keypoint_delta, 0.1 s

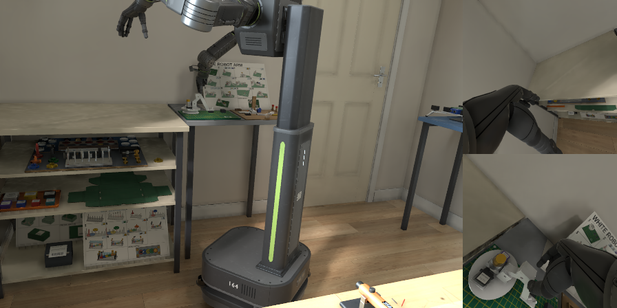R -151 280 2053, 5 100 5, -31 -3 95, 16, tips 13 20 104, 13 59 105, 5 37 61, -8 34 55, -18 33 50. L -344 9 1434, 0 100 0, 87 0 -50, 81, tips 13 10 103, 18 -89 104, 3 -90 105, -11 -90 102, -24 -88 86. Base. Camera 1205, 2 29 96, 100 -6 0

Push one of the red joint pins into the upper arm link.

R503497501497499506501499495t501505499i501494499m500499502r500500500l500500500 L500500500 B500500500
